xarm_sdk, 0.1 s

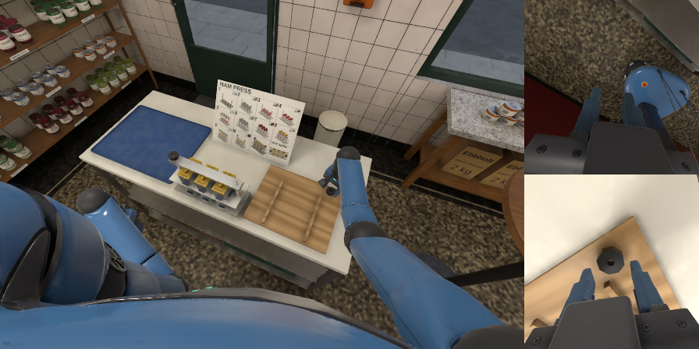R 612 -188 913, -1 0 -100, -59 -81 0, 50. L 273 504 983, 0 0 -100, 23 -97 0, 30. Base. Camera 99 13 1744, 54 10 -84, 19 -98 0
right.set_servo_cartesian([611.7, -188.4, 912.7, 179.8, 0.3, -36.0])
right.set_gripper_position(454)
left.set_servo_cartesian([273.4, 504.2, 982.9, -179.9, -0.1, 13.4])
left.set_gripper_position(271)
base.move(0.0, 0.0, 0.0)

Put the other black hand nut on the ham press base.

right.set_servo_cartesian([612.9, -188.1, 912.4, 179.8, 0.3, -36.0])
left.set_servo_cartesian([273.7, 504.3, 982.8, -179.9, -0.1, 13.4])
base.move(0.1, 0.0, 0.0)
